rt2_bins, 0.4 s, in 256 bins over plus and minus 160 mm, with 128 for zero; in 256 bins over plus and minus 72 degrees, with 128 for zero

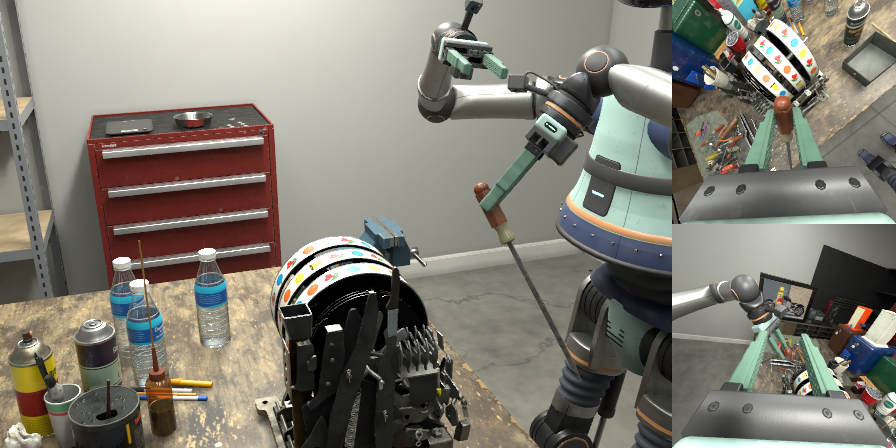R 415 47 1377, 19 98 -10, 97 -18 14, 48. L 482 214 1219, 62 -11 -78, -55 -77 -34, 25. Camera 941 1044 1540, -25 -90 -35, -96 28 -2

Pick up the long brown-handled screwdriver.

0 141 184 110 132 134 116 102 128 140 188 103 111 152 255
